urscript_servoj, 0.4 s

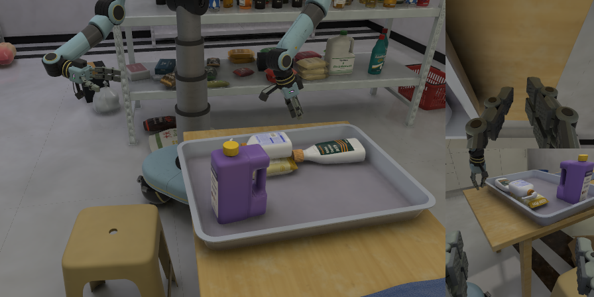R joints 27 -2 46 75 -99 -111, 436 -1 822, -25 96 -16, 97 25 0, 104. L joints -45 52 103 31 -73 152, 66 541 697, -28 27 -92, -72 -69 2, 15. Torso joints 483. Camera 1231 1006 1311, -70 -48 -52, -56 83 0
servoj([0.4694, -0.0351, 0.8033, 1.3082, -1.7291, -1.9318]) # right
rq_move(0) # right
servoj([-0.7884, 0.9143, 1.8029, 0.5468, -1.2728, 2.6595]) # left
rq_move(218) # left
set_torso([0.483])

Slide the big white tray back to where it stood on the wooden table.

servoj([0.4703, -0.0351, 0.8014, 1.3081, -1.7288, -1.9325]) # right
servoj([-0.7406, 0.8516, 1.5856, 0.4529, -1.2701, 2.5658]) # left
